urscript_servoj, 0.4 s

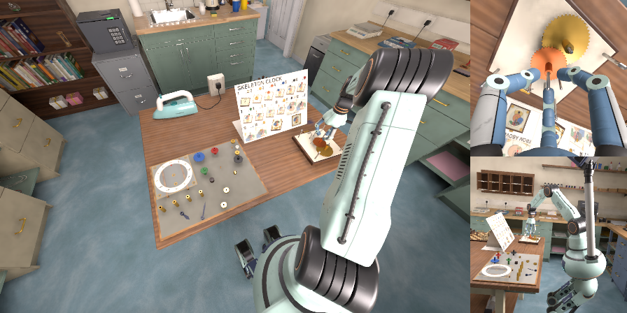R joints 50 38 82 9 54 -146, 353 -447 97, -1 -1 -100, -2 100 -1, 28, tips 0 -22 147, 19 11 146, -19 11 146. Torso joints 222. Base. Head -24 55. Camera 41 180 679, 52 -23 -82, -41 -91 0
servoj([0.8714, 0.6707, 1.4244, 0.1496, 0.9387, -2.5413])
rq_move(206)
set_thumb([0.000, -0.022, 0.147])
set_index([0.019, 0.011, 0.146])
set_middle([-0.019, 0.011, 0.146])
set_torso([0.222])
set_base([0.000, 0.000, 0.0000])
set_head([-0.4201, 0.9597])

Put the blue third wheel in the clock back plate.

servoj([0.7875, 0.5043, 1.5213, 0.1314, 0.9995, -2.4404])
rq_move(204)
set_index([0.020, 0.011, 0.146])
set_middle([-0.019, 0.011, 0.147])
set_head([-0.4180, 0.9584])
